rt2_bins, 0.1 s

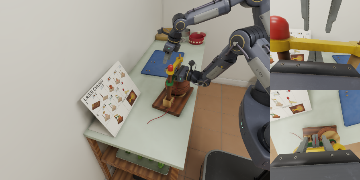R 600 -158 321, 26 -4 -97, -14 -99 0, 45. L 596 -157 251, 99 -14 0, -14 -99 0, 2. Base. Camera 397 665 781, 36 -69 -63, -91 -40 -9

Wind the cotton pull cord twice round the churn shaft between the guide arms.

0 126 128 120 128 128 128 150 128 128 128 128 128 128 255 128 128 128
